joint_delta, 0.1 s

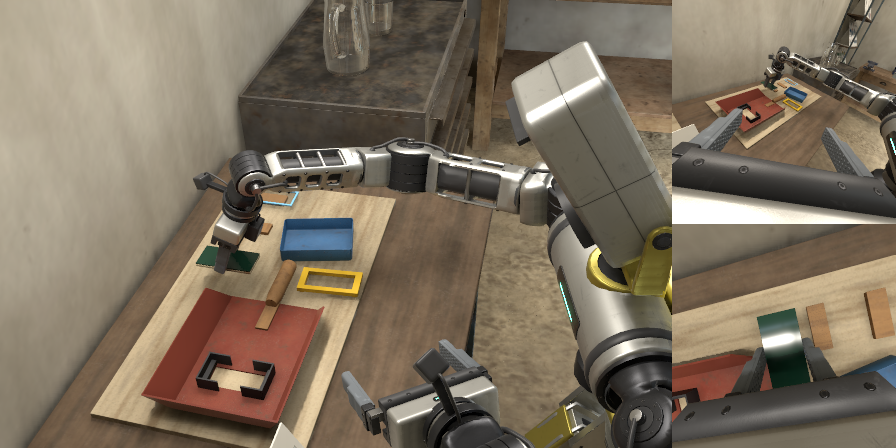R joints 85 32 -69 57 -116 87 37, 650 -288 79, 34 -9 -94, -26 -97 0, 50. L joints 46 51 11 125 -67 84 -4, 349 187 315, 38 -87 -31, -92 -39 -3, 110. Torso joints 334. Base. Camera 367 736 960, 6 -78 -62, -100 -3 -6

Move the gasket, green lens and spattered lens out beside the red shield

R496517503474505483460490 B500500500
